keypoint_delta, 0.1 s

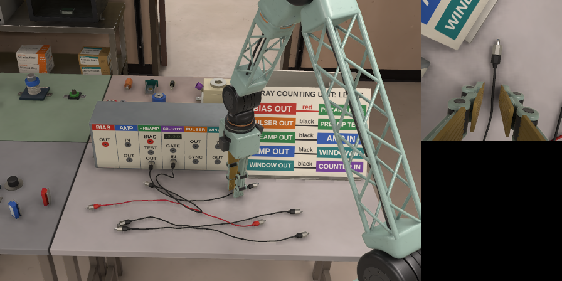R 102 1060 1218, 0 100 0, 43 0 -90, 28. Camera 1087, 1 58 81, 100 -2 0

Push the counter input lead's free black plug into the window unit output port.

R503498501501499500501499500
